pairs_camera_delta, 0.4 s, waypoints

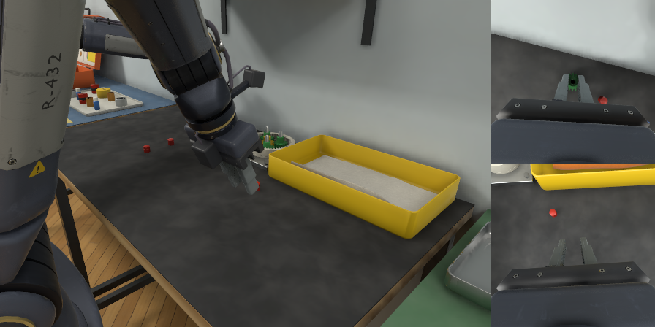R -4 30 574, 31 70 65, 70 29 -65, 27. L -112 -153 1054, 33 63 71, 78 25 -58, 16. Base. Camera 1144, -1 -91 -41

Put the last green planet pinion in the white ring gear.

R: position x=+1 y=+0 z=+0 | L: position x=+0 y=-32 z=-26 rotation rx=-0.2 ry=-0.1 rz=+0.3 grip=-16 | base forward=+1 left=-1 turn_left=+0.0
